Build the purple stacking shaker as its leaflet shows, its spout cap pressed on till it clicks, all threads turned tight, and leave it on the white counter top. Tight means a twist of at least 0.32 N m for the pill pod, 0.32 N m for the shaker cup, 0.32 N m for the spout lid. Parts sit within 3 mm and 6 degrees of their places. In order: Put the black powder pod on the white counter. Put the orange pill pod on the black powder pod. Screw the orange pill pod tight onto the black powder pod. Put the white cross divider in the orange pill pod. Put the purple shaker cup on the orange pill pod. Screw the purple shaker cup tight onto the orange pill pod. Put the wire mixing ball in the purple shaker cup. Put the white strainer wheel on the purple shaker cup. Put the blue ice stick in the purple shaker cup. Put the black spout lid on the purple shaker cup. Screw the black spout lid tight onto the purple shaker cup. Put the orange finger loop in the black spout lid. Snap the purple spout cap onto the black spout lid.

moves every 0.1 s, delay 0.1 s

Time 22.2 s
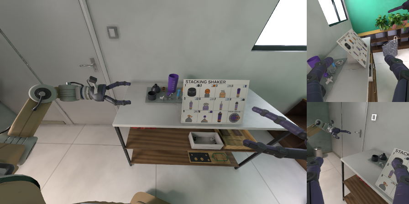C540 R568556293427507568568496574126t500426646i500574647e627580197 L472570345598511517515520403099t500560647i500444648e386586286 E518540

L533528478497497501500t500488501i500517501
L532527478497497501500t500499500i500498500
L531526478497497501500
L531527478497497501500
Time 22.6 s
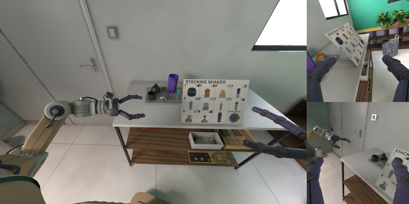C540 R568556293427507568568496574126t500426646i500574647e626580198 L487583336597514521519515403093t500557647i500447648e394597279 E518540

L531526479497497502500
L531526479497497502500
L531527478497497501500
L531526478497496501500
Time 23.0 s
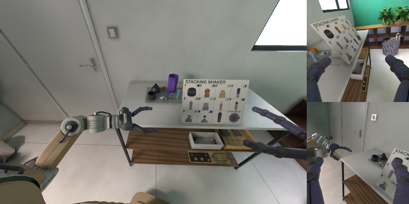C540 R568556293427507568568496574126t500426646i500574647e626580198 L501595327595517525523511403104t500561646i500440647e403606270 E518540

L531526479497496501500
L531527478497497501500
L531527478497497501500
L531527478497496502500
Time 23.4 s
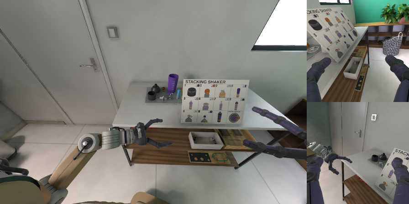C540 R568556293427507568568496574126t500426646i500574647e626580198 L515607318594519529528507404104t500561646i500440647e416612257 E518540

L532528478496496502500
L531526479496496501500
L528524480497496501500
L524521483497496501500
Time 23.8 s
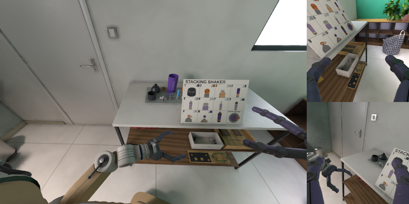C540 R568556293427507568568496574126t500426646i500574647e626580198 L529620309592522533533502406104t500561646i500440647e429614244 E518540

L517516487498497501500
L510509492499498501500
L504503496
hold
